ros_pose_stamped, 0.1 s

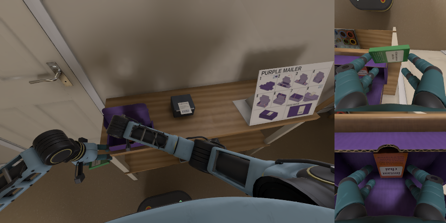R 472 104 840, 42 -1 -91, 1 100 0, 71, tips 19 -44 131, 19 43 131, -19 43 131, -19 -43 131. L 348 232 894, 20 -5 -98, -1 100 -6, 74, tips 19 44 131, 19 -46 131, -19 -35 131, -19 34 131. Base. Head -12 53. Camera 126 -13 1424, 59 -12 -80, -20 -98 0
right_pose: {position: {x: 0.4717, y: 0.1044, z: 0.8397}, orientation: {x: 0.003, y: 0.976, z: -0.002, w: 0.217}}
right_gripper: {position: 0.0706}
right_thumb: {thumb_x: 0.0189, thumb_y: -0.0440, thumb_z: 0.1312}
right_index: {index_x: 0.0186, index_y: 0.0429, index_z: 0.1308}
right_middle: {middle_x: -0.0186, middle_y: 0.0428, middle_z: 0.1309}
right_ring: {ring_x: -0.0186, ring_y: -0.0428, ring_z: 0.1309}
left_pose: {position: {x: 0.3477, y: 0.2319, z: 0.8936}, orientation: {x: -0.007, y: 0.995, z: -0.027, w: 0.098}}
left_gripper: {position: 0.0736}
left_thumb: {thumb_x: 0.0187, thumb_y: 0.0437, thumb_z: 0.1307}
left_index: {index_x: 0.0186, index_y: -0.0461, index_z: 0.1308}
left_middle: {middle_x: -0.0186, middle_y: -0.0346, middle_z: 0.1309}
left_ring: {ring_x: -0.0186, ring_y: 0.0342, ring_z: 0.1310}
base: {forward: 0.0000, left: 0.0000, turn_left: 0.000}
head: {pan: -0.201, tilt: 0.921}

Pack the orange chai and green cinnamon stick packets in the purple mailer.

right_pose: {position: {x: 0.4645, y: 0.1024, z: 0.8621}, orientation: {x: 0.005, y: 0.976, z: -0.003, w: 0.216}}
right_gripper: {position: 0.0710}
right_thumb: {thumb_x: 0.0190, thumb_y: -0.0438, thumb_z: 0.1313}
right_index: {index_x: 0.0186, index_y: 0.0429, index_z: 0.1307}
right_middle: {middle_x: -0.0186, middle_y: 0.0426, middle_z: 0.1308}
right_ring: {ring_x: -0.0186, ring_y: -0.0426, ring_z: 0.1308}
left_pose: {position: {x: 0.3476, y: 0.2317, z: 0.8937}, orientation: {x: -0.007, y: 0.995, z: -0.027, w: 0.098}}
left_gripper: {position: 0.0591}
left_thumb: {thumb_x: 0.0187, thumb_y: 0.0402, thumb_z: 0.1307}
left_index: {index_x: 0.0186, index_y: -0.0394, index_z: 0.1308}
left_middle: {middle_x: -0.0186, middle_y: -0.0384, middle_z: 0.1309}
left_ring: {ring_x: -0.0186, ring_y: 0.0375, ring_z: 0.1310}
base: {forward: 0.0001, left: -0.0001, turn_left: 0.000}
